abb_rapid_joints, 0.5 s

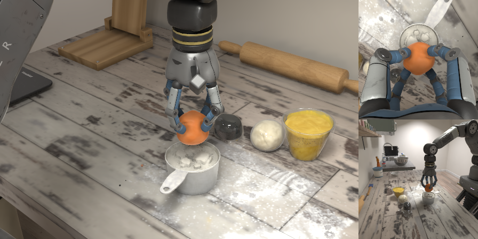R joints -8 39 83 0 59 -82, 462 60 125, -1 0 -100, 0 100 0, 38, tips 0 -25 123, 28 0 123, 0 27 123, -28 0 123. Torso joints 303. Camera -70 -399 552, 63 58 -52, 66 -75 -3
MoveAbsJ [-7.6,38.7,82.8,0.1,58.9,-82.4], vmax, fine, tool0;
g_MoveTo 38.5;
Set_thumb [0.0,-24.6,123.4];
Set_index [28.0,0.0,123.4];
Set_middle [0.0,27.3,123.0];
Set_ring [-27.5,0.0,123.2];
Set_torso [303.1];

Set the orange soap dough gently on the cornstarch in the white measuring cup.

MoveAbsJ [-7.6,43.1,85.1,0.2,52.1,-82.4], vmax, fine, tool0;
g_MoveTo 23.7;
Set_thumb [0.0,-20.5,122.0];
Set_index [22.8,0.0,121.4];
Set_middle [0.0,21.4,121.2];
Set_ring [-22.2,0.0,121.3];
